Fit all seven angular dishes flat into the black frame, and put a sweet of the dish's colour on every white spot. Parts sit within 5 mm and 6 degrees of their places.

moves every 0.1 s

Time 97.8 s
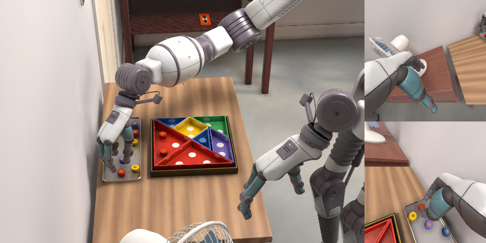C538 R456774551509599486431496428016t521532653i523584655m508554592e549722657 L553724465500600500591500541119t521513652i530370654m506370654e686689442

R500503500
R500507500
R500511500499500501500
R500512500
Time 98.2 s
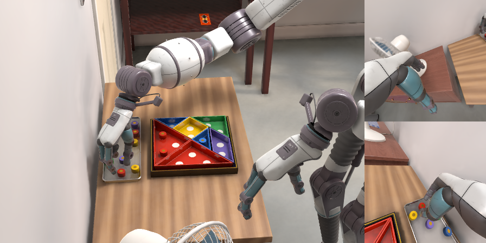C538 R455776551508599485431495428016t521532653i523584655m508554592e550722657 L553724465500600500591500541119t521513652i530370654m506370654e686689442

R500511500500500500500
R500508499
hold
R500502500
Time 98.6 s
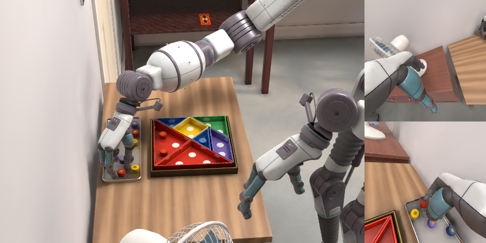C538 R456780551508599485431495428016t521532653i523584655m508554592e551723656 L553724465500600500591500541119t521513652i530370654m506370654e686689442

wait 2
Rt500502500i500497500
Rt500505500i501493500
Rt500505500
Rt500505500i501493500
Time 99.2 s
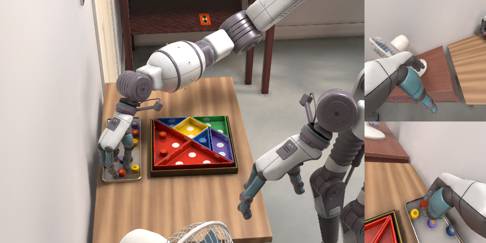C538 R455780551508599485431495428010t522536653i524578655m508554592e551723656 L553724465500600500591500541119t521513652i530370654m506370654e686689442

Rt500501500
Rt500503499i500495499m500500499
R500499500t500505498i500495498m500500496
R500494500t501508498i501493498
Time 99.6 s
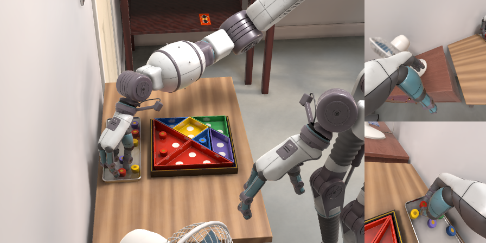C538 R456780551508599485431495428008t521536653i524576655m508554591e551723656 L553724465500600500591500541119t521513652i530370654m506370654e686689442

R500487501m500500496
R503480503500499500500t501507499m500500496
R510477507500496500500m500500496
R522480517500490500500
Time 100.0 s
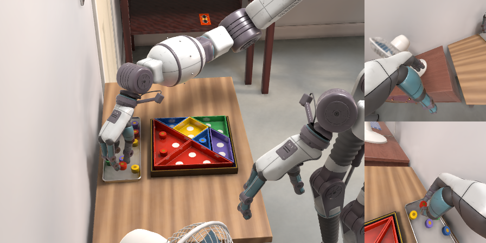C538 R457773552508599485433495426008t521537653i524576655m509555585e550722659 L553724465500600500591500541119t521513652i530370654m506370654e686689442

R533486527500485500500m500500497
R541493533500479499500
R544497534500475499500
R545500535500473499500
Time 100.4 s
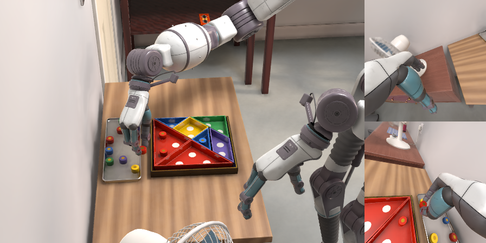C538 R473768565511599489456494410008t521537653i524576655m509555583e554721677 L553724465500600500591500541119t521513652i530370654m506370654e686689442

R545502534500473498500
R541502532500477498500
R536503528500482498500
R528504521500489498500
